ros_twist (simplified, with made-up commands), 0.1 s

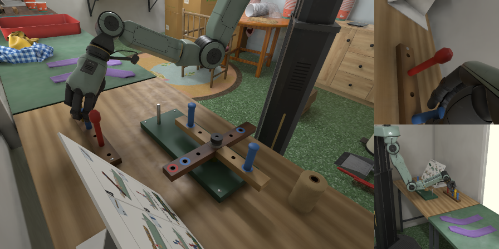R 471 445 78, 31 12 -94, -26 97 4, 16, tips 19 39 149, 31 74 150, 8 74 150, -13 48 80. Base. Camera 23 869 448, 23 -77 -59, -94 -32 5

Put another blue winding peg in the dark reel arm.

twist: {linear: {x: 0.000, y: 0.000, z: 0.000}, angular: {x: 0.00, y: 0.00, z: 0.00}}
gripper: {position: 0.007}
thumb: {thumb_x: 0.000, thumb_y: 0.014, thumb_z: 0.000}
index: {index_x: 0.000, index_y: -0.017, index_z: 0.000}
middle: {middle_x: 0.000, middle_y: -0.017, middle_z: 0.000}
ring: {ring_x: 0.000, ring_y: 0.000, ring_z: 0.000}
cmd_vel: {linear: {x: 0.000, y: 0.000}, angular: {z: 0.00}}
